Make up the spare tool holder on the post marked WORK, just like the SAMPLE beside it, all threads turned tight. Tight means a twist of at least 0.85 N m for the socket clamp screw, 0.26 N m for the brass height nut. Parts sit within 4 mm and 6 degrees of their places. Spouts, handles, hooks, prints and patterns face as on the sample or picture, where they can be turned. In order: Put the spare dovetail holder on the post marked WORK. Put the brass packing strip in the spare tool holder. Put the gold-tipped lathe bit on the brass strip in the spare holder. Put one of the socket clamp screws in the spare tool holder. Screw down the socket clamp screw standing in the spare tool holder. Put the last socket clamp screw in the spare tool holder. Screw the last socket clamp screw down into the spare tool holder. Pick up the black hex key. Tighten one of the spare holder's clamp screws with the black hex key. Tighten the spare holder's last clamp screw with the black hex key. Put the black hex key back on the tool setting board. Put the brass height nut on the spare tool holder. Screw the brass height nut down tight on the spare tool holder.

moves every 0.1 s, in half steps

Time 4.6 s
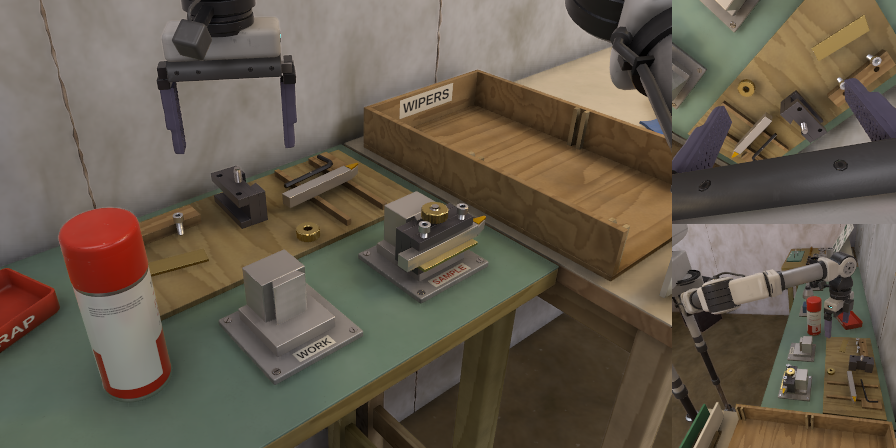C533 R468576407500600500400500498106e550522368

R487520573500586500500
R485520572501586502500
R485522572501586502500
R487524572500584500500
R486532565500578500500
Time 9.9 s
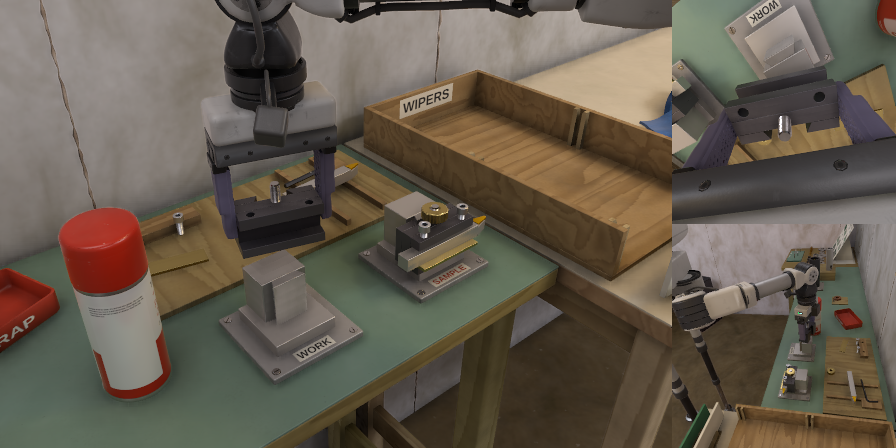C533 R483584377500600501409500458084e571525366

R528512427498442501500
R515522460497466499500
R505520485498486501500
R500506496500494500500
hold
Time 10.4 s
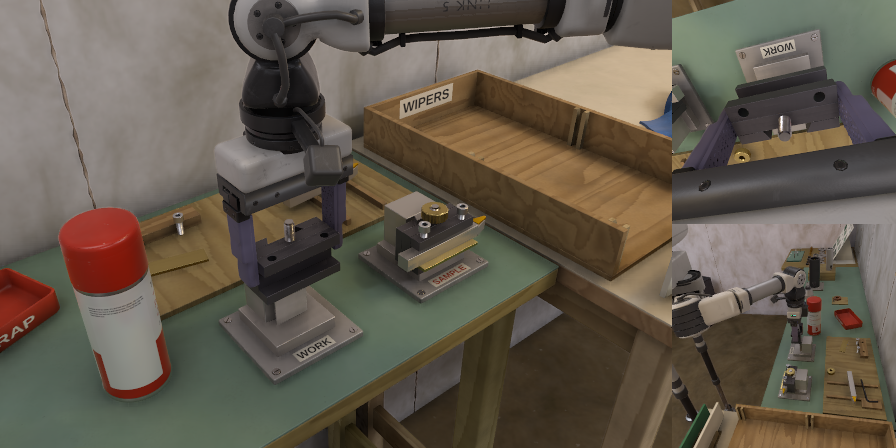C533 R486588370500600500421500439084e576528365

hold
hold
R500502500
R501508502
R501514502
R500514500
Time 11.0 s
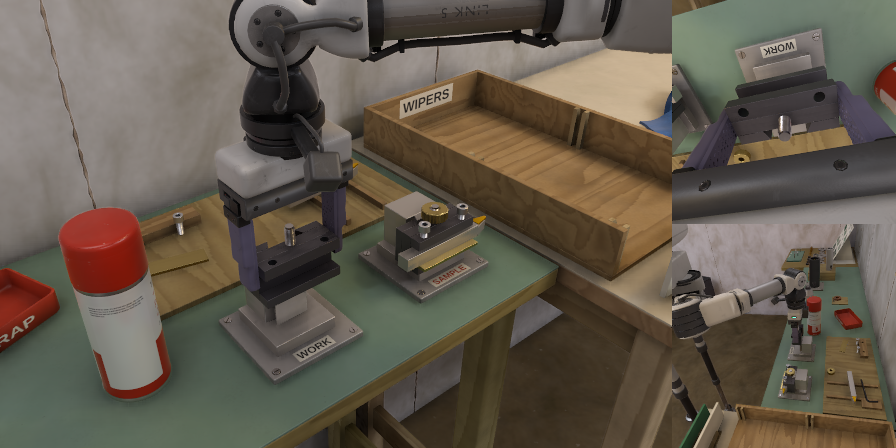C533 R486590370500600500421500439084e576529366

R501514497
R502514499
R502514499
hold
hold
R502508499
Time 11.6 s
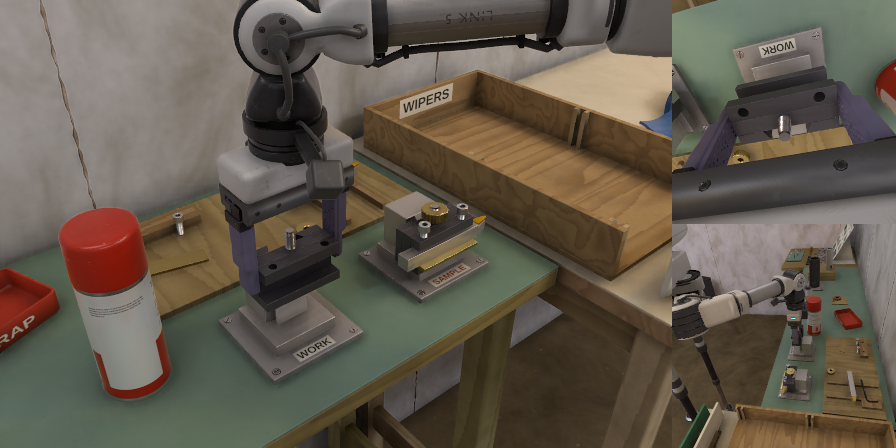C533 R486591370498600501421500439084e577529366

R502502499
R501498497497500497500
R501492497
R501492497
hold
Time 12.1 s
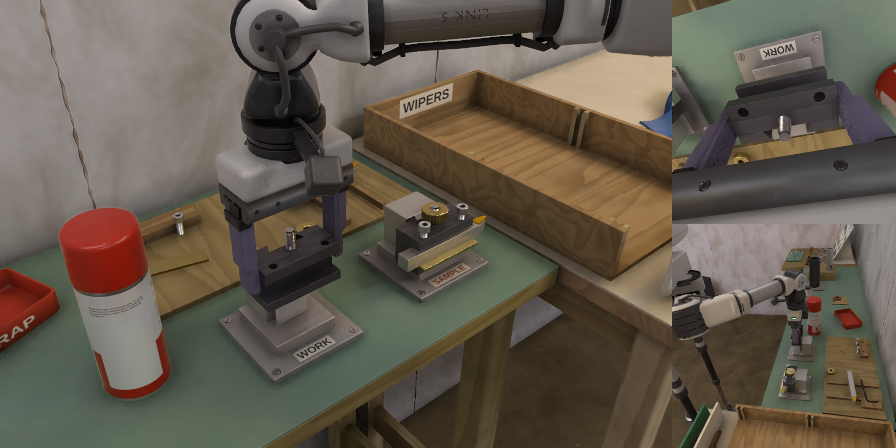C533 R486591370500600500421500439084e576529366

hold
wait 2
R502498499
R502500499
R502504499
R500502500
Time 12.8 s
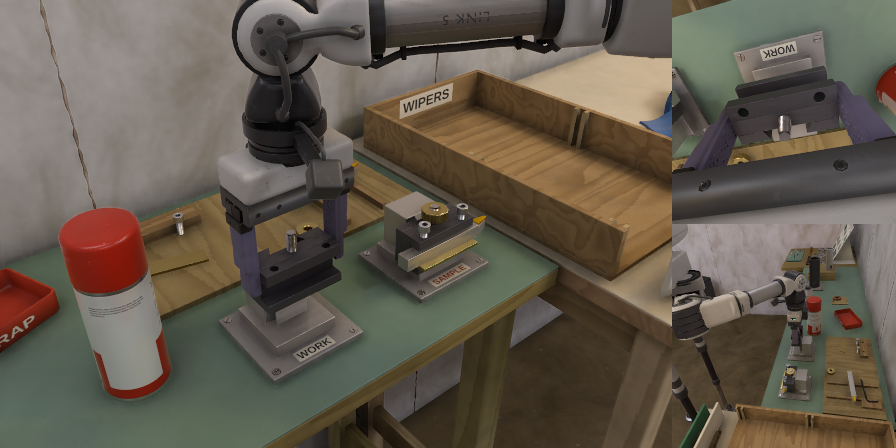C533 R486592370500600500421500439084e576529366

R500500500
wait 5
R501494497
hold
hold
hold
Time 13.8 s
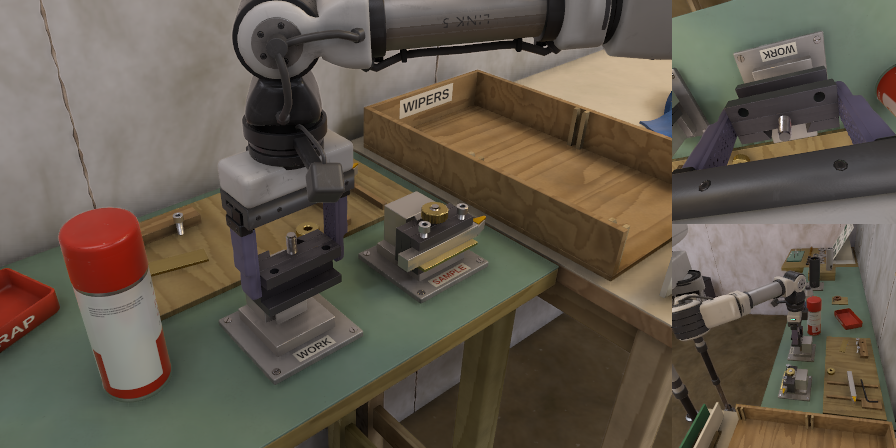C533 R486592370500600500421500439084e576530366

R500510500
R500528500
R500544500
R500546500
R502534499
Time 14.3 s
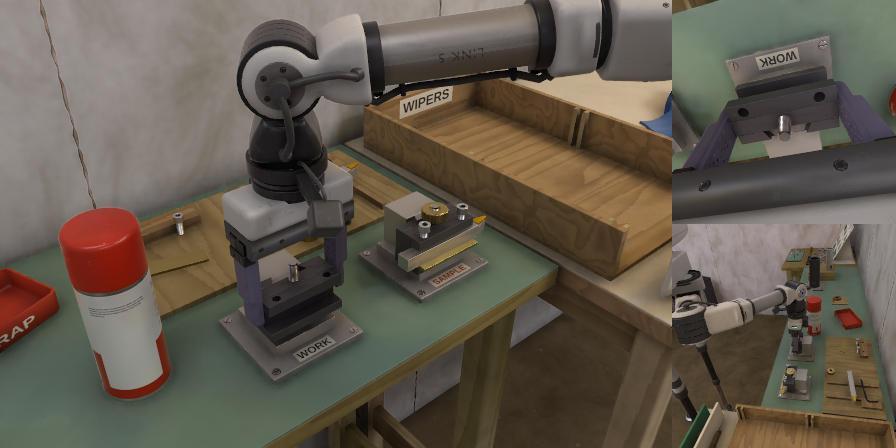C533 R486601370500600500421500439084e576533367

R502520499
R500506500
hold
hold
R500504500500500500513
hold
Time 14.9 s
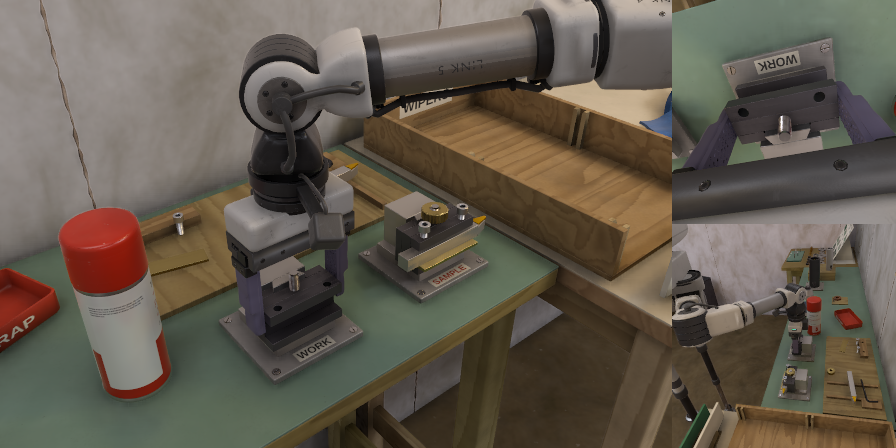C533 R486603370500600500421500439084e576535367

hold
hold
hold
hold
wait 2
R502480499
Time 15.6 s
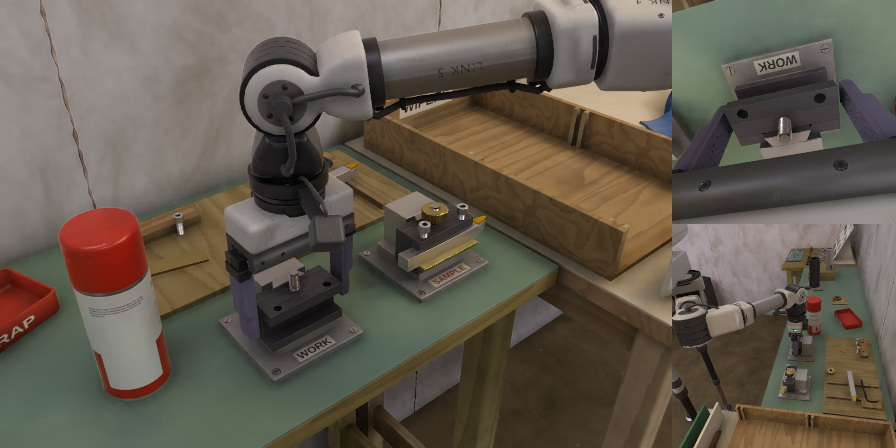C533 R486603370500600500421500439097e576535368

R500458500
R499432503500496500500
R493426505500486500500
R485442510500466500500
R474470516500446500500
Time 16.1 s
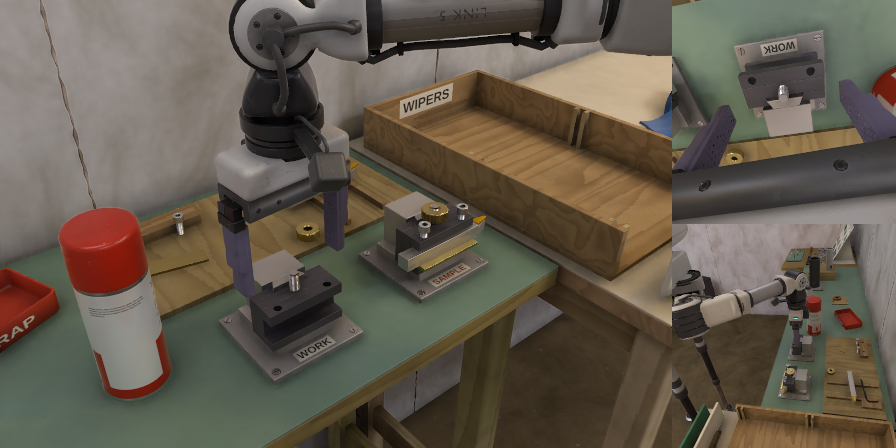C533 R485589371500600500428500431097e575529366

R464492524500430500500
R461500528502420499500
R460500528502414499500
R460500528502412499500
R458500529500414500500
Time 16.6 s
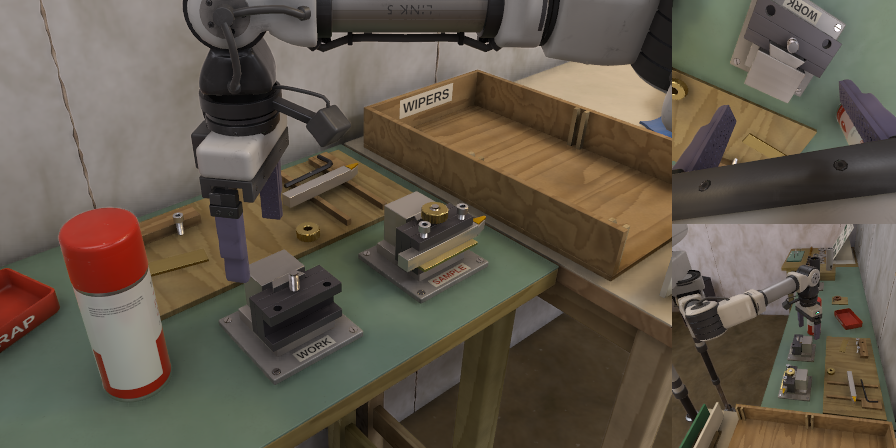C533 R475588377500600500488500401097e565534370

R460500528500414500500
R460500528500414500500
R460500528503412501500
R460500528503414501500
R460500528500414500500
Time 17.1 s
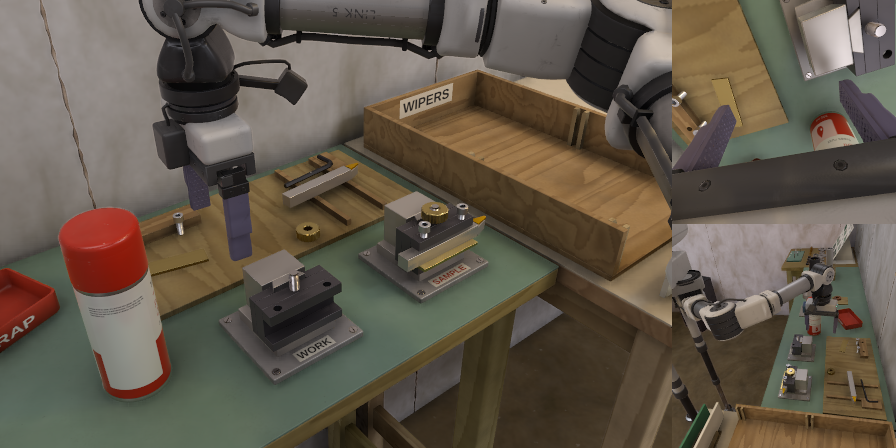C533 R465588385500600500558500419097e555538372

R460500528500414500500
R460500528500412500500
R460500528503412501500
R460500528502414499500
R460502528502414499500
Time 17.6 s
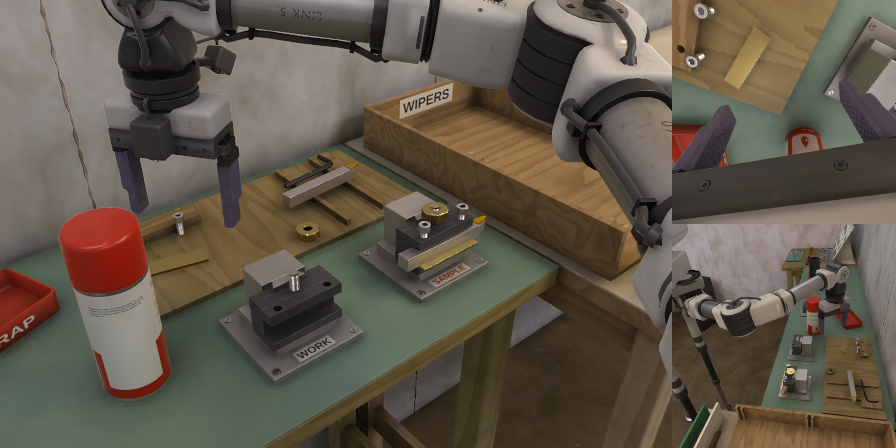C533 R455588392500600500598500480097e543541373

R461506528500416500500
R469534520500424500500
R478564515500436500500
R488572509502456499500
R495558504501476502500
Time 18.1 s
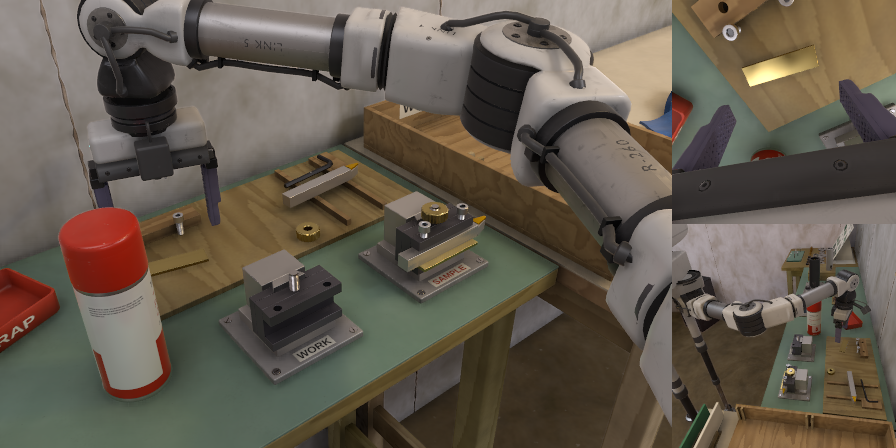C533 R448598397500600499592500538097e535547373

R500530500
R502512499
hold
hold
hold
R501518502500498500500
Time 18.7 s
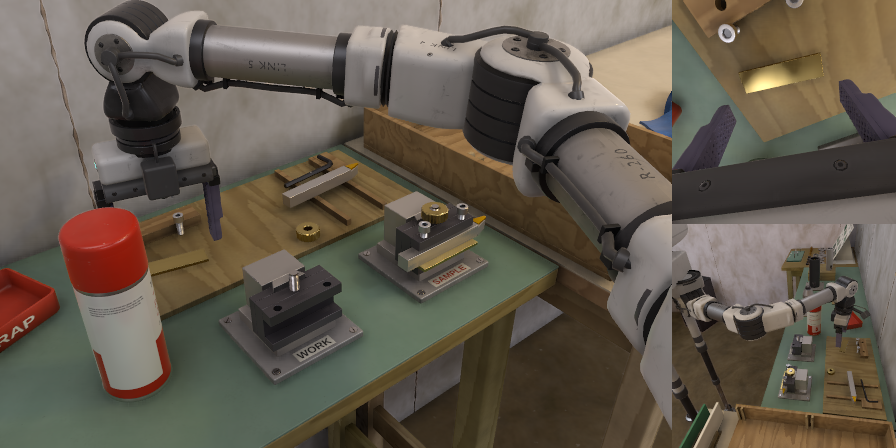C533 R448602397500600500591501542097e535549373

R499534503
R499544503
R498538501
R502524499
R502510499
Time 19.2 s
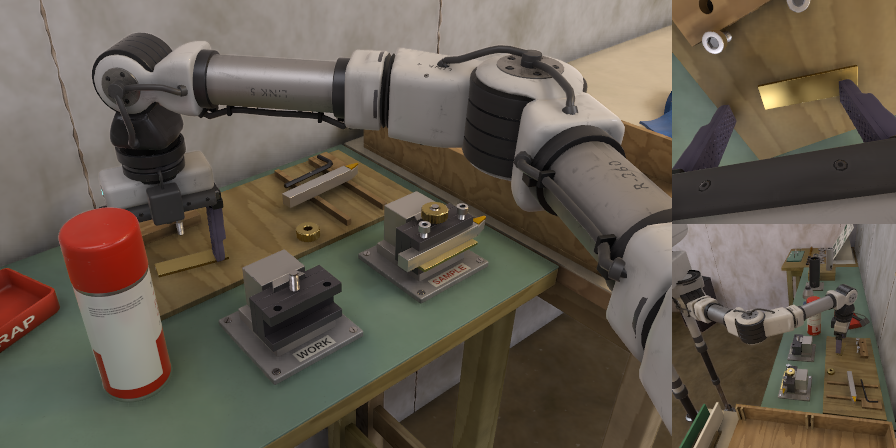C533 R448610397500600500590500543097e535553373

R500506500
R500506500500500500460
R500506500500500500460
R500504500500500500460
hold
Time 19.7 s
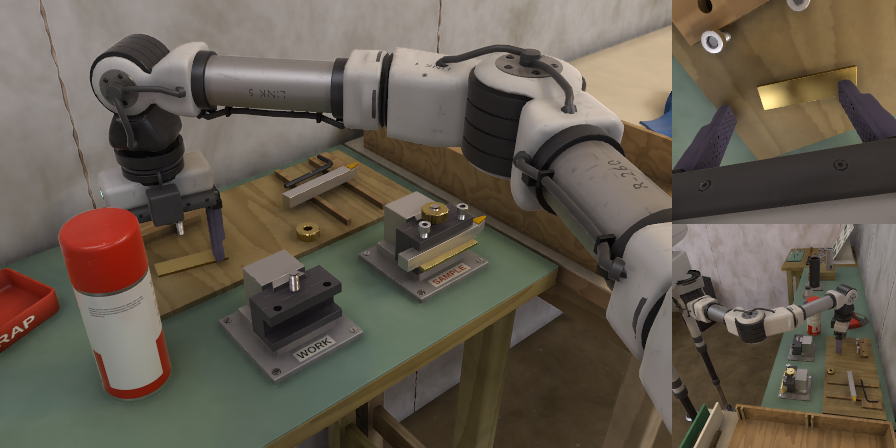C533 R448610397501600500590499543088e535553373

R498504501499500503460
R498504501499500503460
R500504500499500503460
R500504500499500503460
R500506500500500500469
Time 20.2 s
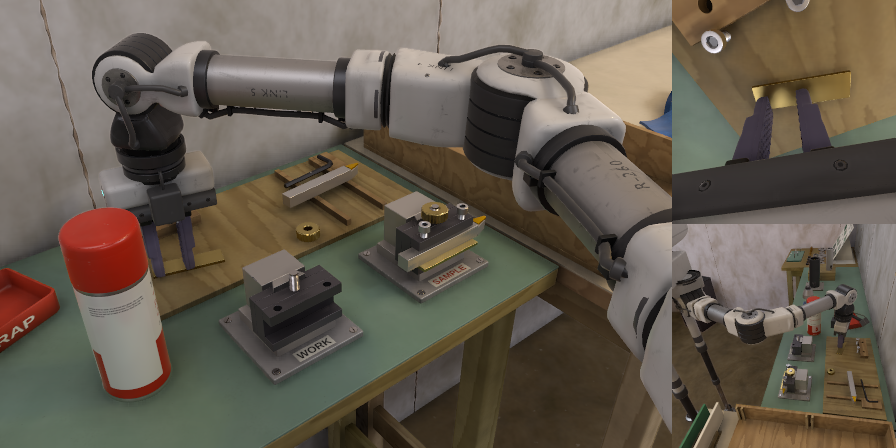C533 R448610397500600500590500543016e536553373

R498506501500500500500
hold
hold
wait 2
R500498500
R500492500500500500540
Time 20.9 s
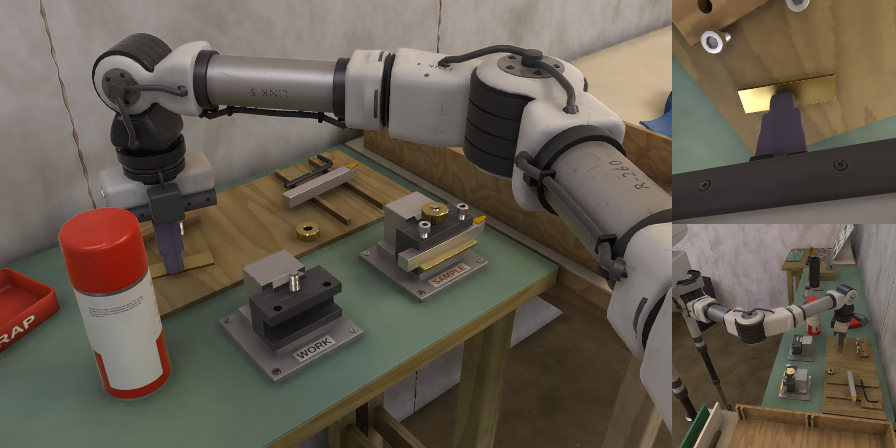C533 R448610397500600500590500543000e535553373

R503484497500500500540
R506482493500502500540
R508488493500506500540
R509496495500510500540e511508502
R506498498500508500540e506508500
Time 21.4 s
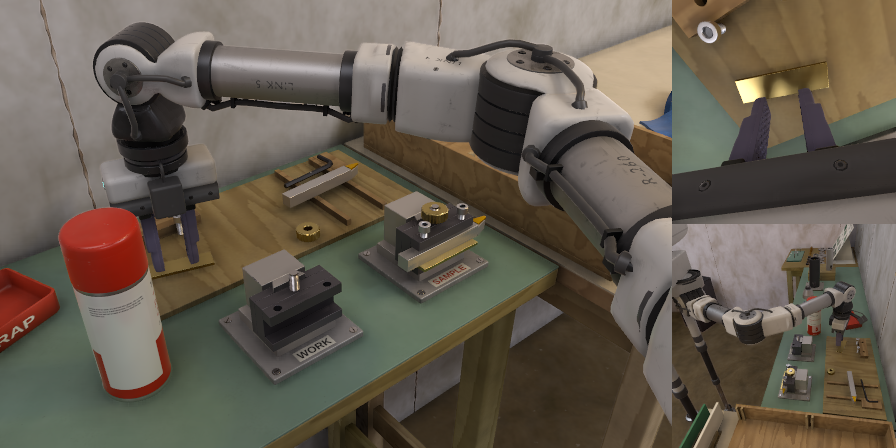C533 R450607396500600500592500539035e537552373

R502500499500504500540e501504504
R500502500500500500540
R498498501500500500540
hold
R500500500
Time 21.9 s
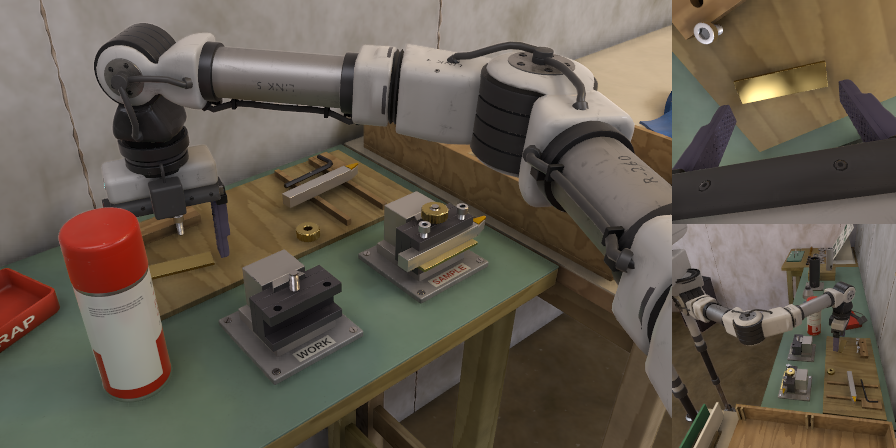C533 R450607396500600500593500538097e537552373

hold
R500502500
R500510500
R500516500
R500518500
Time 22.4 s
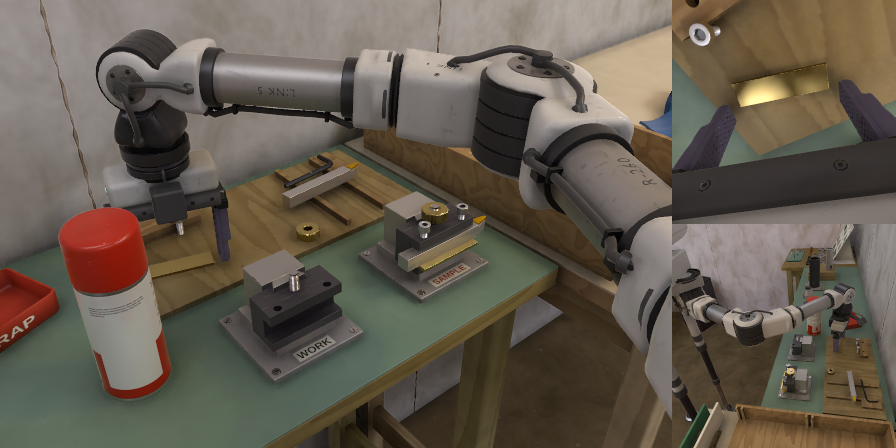C533 R450609396500600500593500538097e537553373

R500514500
hold
hold
R500500500500500500460
R500500500500500500460
R500500500500500500460
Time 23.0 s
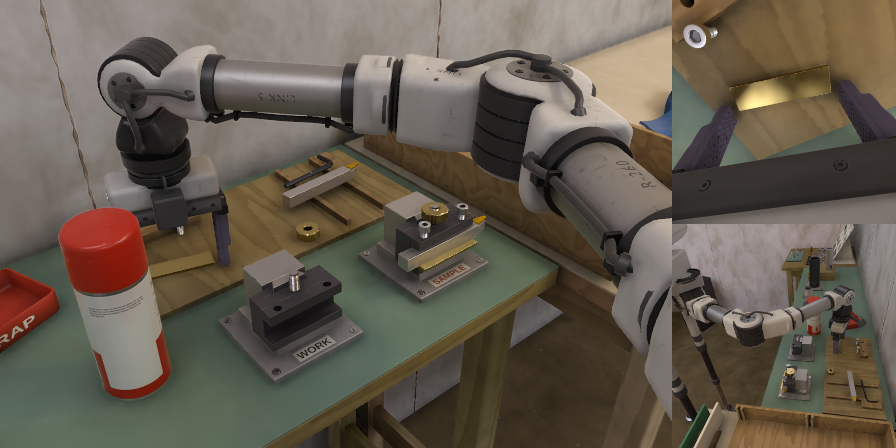C533 R450611396500600500593500538088e537554373

R500500500500500500460
R500500500500500500460
R500500500500500500490
R500500500500500500490
R500500500500500500490
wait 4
R500482500
R500462500
R502430499
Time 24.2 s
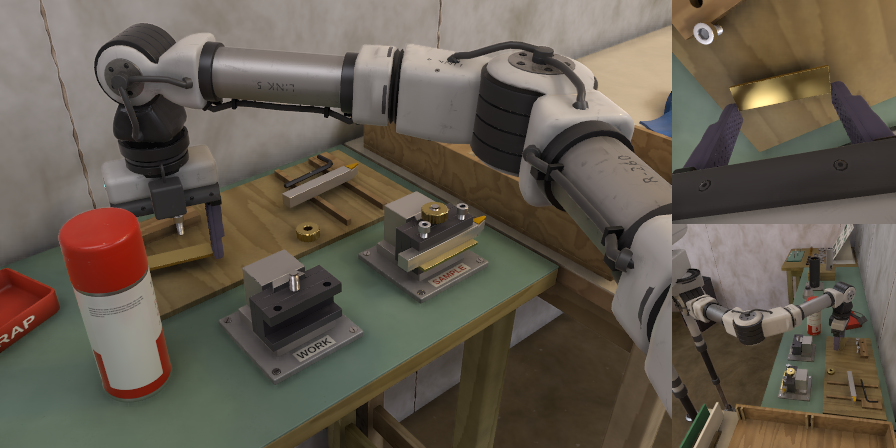C533 R450606396500600500593500538083e537552373

R505412496
R521408483500496500500
R540422465500492500500
R565454447500488500500
R581480432498486501500
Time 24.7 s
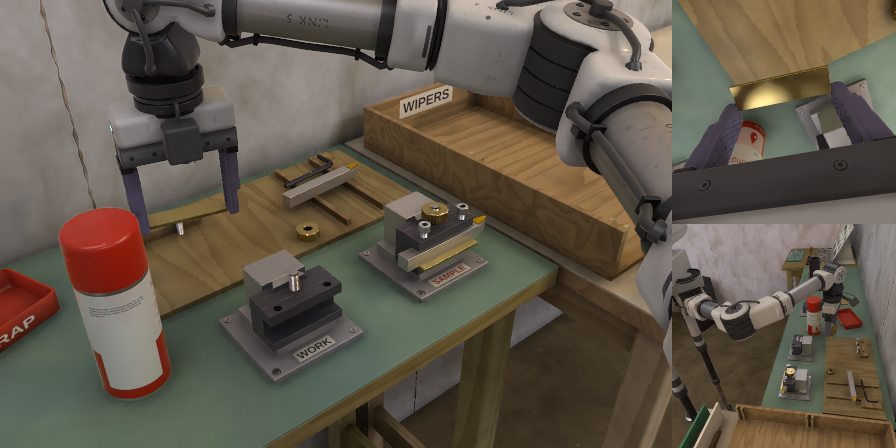C533 R459588388500600501590500543083e545543373

R592498426498486501500
R593500424497486499500
R593502424499484498500
R591502424499484498500e589516485
R592508426499484498500e589516481
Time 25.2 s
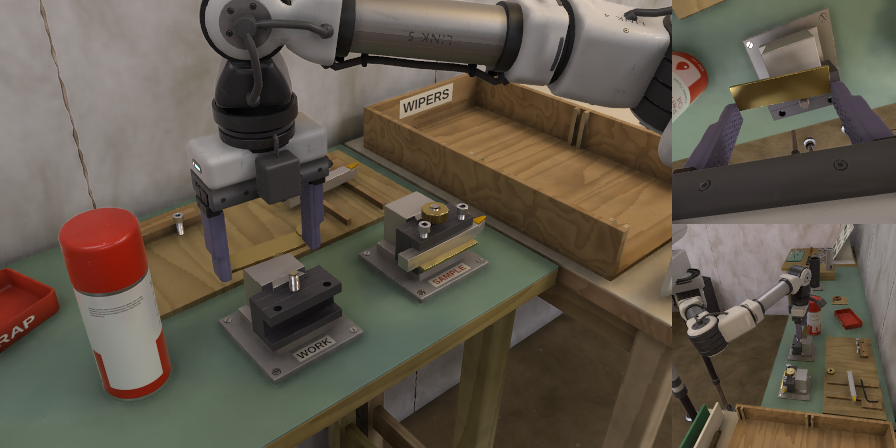C533 R482588369499600501584500555083e569544371

R586518428497484499500e588488473
R565542445497488499500e570488475
R541562467498492501500
R518564485
R505552496500498500500
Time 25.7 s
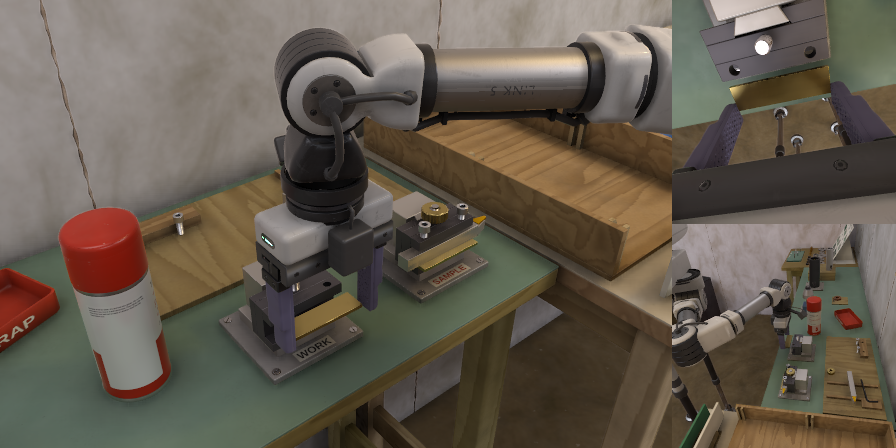C533 R494600359499600500579501561083e584546366

R500528500
hold
hold
hold
R494504507
R489508515
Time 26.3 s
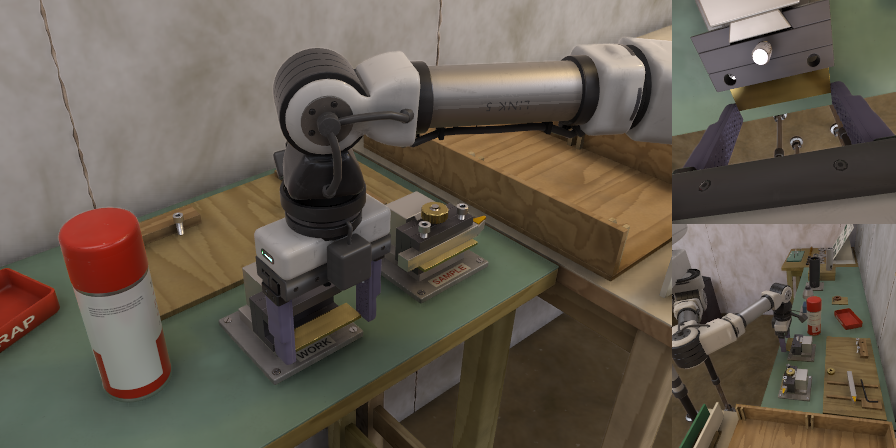C533 R493603360500600500579500561083e584548367

R486508518
R486506518503500501500
R488506513
R492506512
R496504506
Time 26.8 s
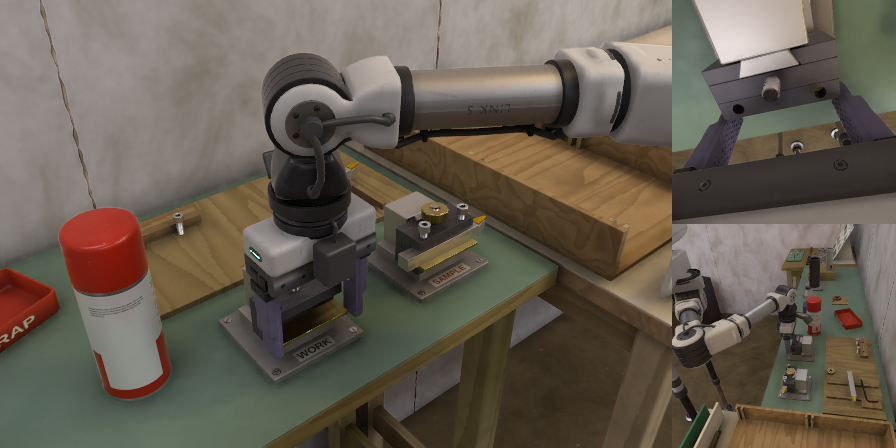C533 R490605364499600501579500561083e581549368

hold
R500500500
hold
hold
R500500500500500500514
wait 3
